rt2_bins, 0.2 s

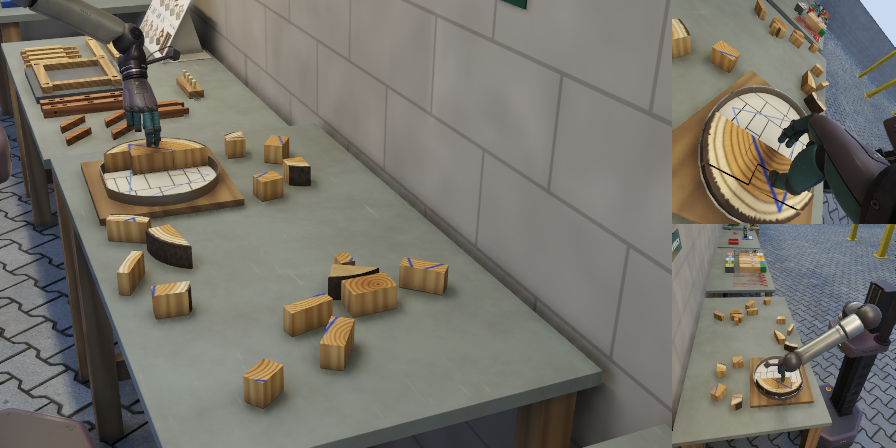R 503 165 105, 0 0 -100, -14 -99 0, 44, tips 15 17 124, 24 76 126, 6 76 125, -10 40 66, -21 39 59. Base. Camera -123 -1878 892, 44 79 -44, 88 -48 1

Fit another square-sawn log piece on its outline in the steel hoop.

0 128 129 128 128 128 128 139 128 128 128 128 128 128 128 128 128 128 128 128 128 128 128 128 122 129
